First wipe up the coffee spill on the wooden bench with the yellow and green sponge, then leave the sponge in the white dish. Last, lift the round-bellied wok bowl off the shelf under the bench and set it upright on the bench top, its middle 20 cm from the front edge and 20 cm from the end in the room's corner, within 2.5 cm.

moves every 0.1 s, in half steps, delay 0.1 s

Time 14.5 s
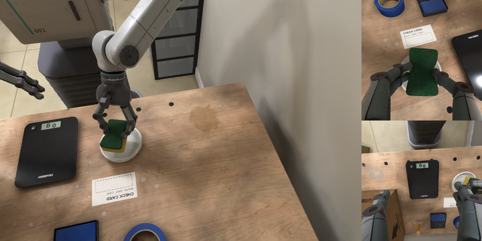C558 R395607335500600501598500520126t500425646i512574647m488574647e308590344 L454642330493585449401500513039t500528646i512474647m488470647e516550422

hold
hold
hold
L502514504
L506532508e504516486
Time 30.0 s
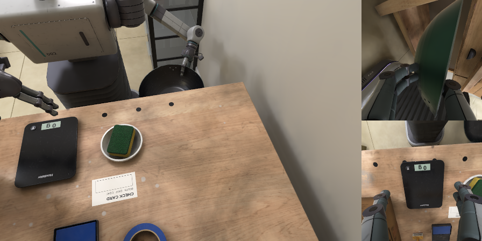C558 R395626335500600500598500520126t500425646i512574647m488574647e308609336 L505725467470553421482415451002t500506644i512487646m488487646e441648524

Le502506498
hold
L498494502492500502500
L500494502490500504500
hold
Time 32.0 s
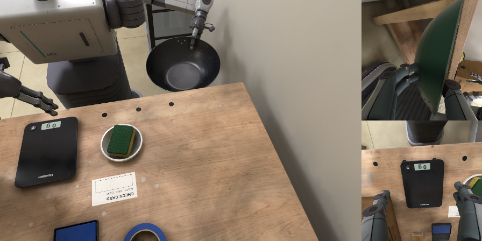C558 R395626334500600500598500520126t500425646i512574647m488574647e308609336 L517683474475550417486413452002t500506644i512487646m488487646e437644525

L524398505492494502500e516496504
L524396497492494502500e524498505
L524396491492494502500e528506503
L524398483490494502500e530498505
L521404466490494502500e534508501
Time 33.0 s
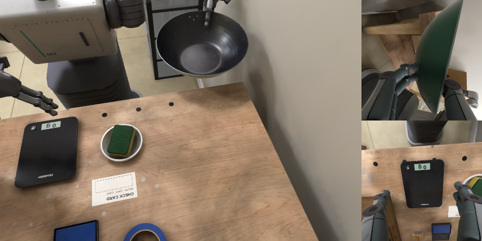C558 R395626335500600500598500520126t500425646i512574647m488574647e308609336 L528641455485549414492413452001t500506644i512487646m488487646e451645526

Re500502500 L496488398490494502500e534520493
Re500500500 L496488402e540514493
Re500498500 L496486400492496500500e550510493
Re500498500 L496488402492496500500e554506491
L496488400492496502500e568520482
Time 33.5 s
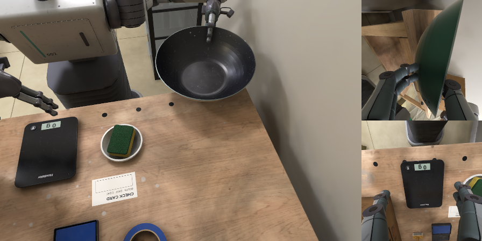C558 R395626335500600500598500520126t500425646i512574647m488574647e308610336 L528639427488548413494412452002t500506644i512487646m488487646e461648525

L498488400492496502500e577532470
L498486400492496500500e581518470
L498484400e583500472
L496488400492496500500e583486472
L496494402e581484468
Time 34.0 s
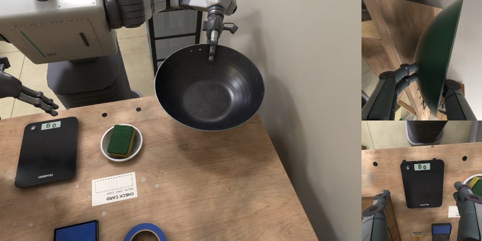C558 R395626334500600500598500520126t500425646i512574647m488574647e308610336 L528637399490548413496412452002t500506644i512487646m488487646e481649520

L498506408e575486466
L500514416492498500500e569488462
L500524434e549494469
L499530456490496500500e527504477
L499530478t500482491i500520491e514512486
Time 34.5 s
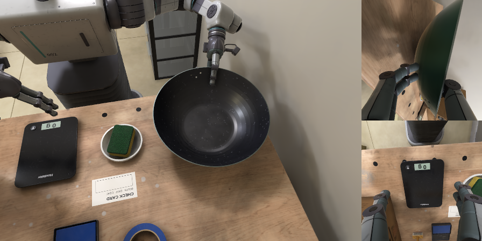C558 R395626334500600500598500520126t500425646i512574647m488574647e308609336 L528642377490547412496412453002t500506644i512487646m488487646e500643513

L500526490e502516488
L500522498e498516492
Re502500500 L500520502e494516494
L498514502e494516494
L498510504e496514494
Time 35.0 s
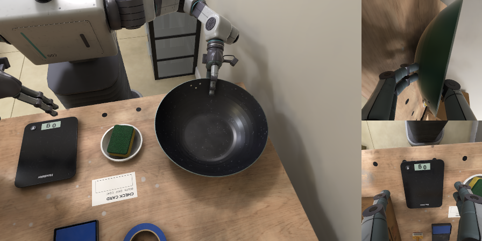C558 R395626334500600500598500520126t500425646i512574647m488574647e308610336 L528650374492546412497411454001t500505645i512487646m488487646e501644512

Re500502500 Le498514494
L498498502e500510492
Le502502494
Le504508492
L496494502496500498500e502508492
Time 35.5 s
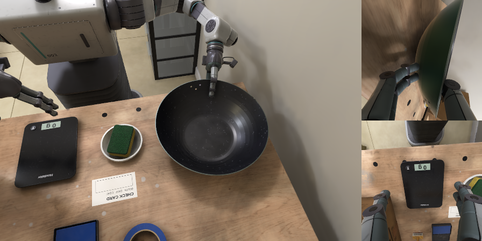C558 R395626335500600501598500520126t500425646i512574647m488574647e308610336 L528652374492546411497411455000t500505645i512488646m488488646e500645512

Le502504494
L498494504494500502500
hold
hold
hold
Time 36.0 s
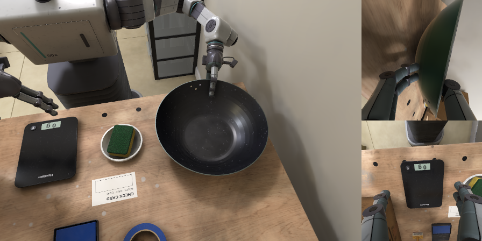C558 R395626335500600500598500520126t500425646i512574647m488574647e308609336 L528652374491545411497411455000t500505645i512488646m488488646e500645512

L498496500500500498500t500485491i500517492m500515494
Lt500494497i500507497m500506498
Lt500501500i500499500m500499500
Lt500501500
Lt500501500i500498500m500498500
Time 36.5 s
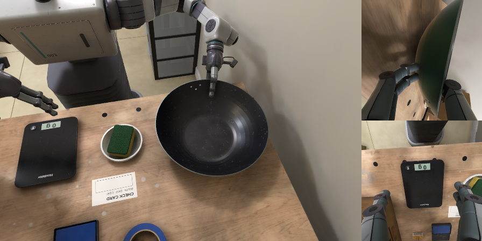C558 R395626335500600500598500520126t500425646i512574647m488574647e308609336 L528652374492546412497411454003t500507645i512487646m488487646e501644512

Lt500501500i500498500m500498500
Lt500504499i500495500m500495500
Lt500515499i500489500m500489500
Lt500515500i500491501m500491501
Lt500510501i500496501m500495501
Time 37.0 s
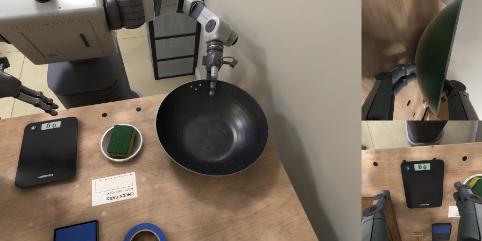C558 R395626335500600500598500520126t500425646i512574647m488574647e308609336 L528652374492546411497411455020t500517645i512479646m488480646e500645512

Lt500504501i500499501
L498488508502500498500t500505500i500497500m500497500e502508496
L498478518t500504500i500497500e496522492
L499462530e488520500
L501450542
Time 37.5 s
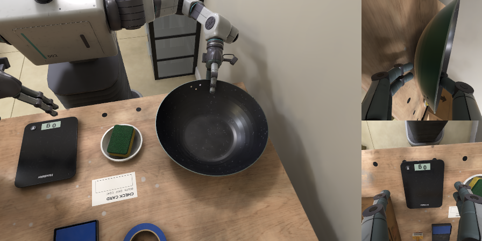C558 R395626334500600501598500520126t500425646i512574647m488574647e308610335 L528649376492546412496411454035t500527645i512474647m488475647e499648511

L503446554
L503446560
L503452560
L505460562
L505470556
